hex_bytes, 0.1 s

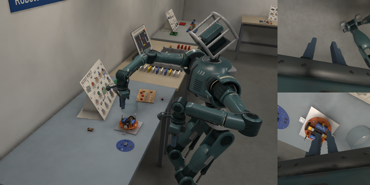R -73 825 1343, 0 100 1, -43 0 90, 16. L 207 797 981, 1 100 1, 44 -1 90, 37. Base. Camera 1819, 2 48 88, 100 -4 0

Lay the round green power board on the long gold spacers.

800800800800800800DA3800800800800800800A9783F79A800
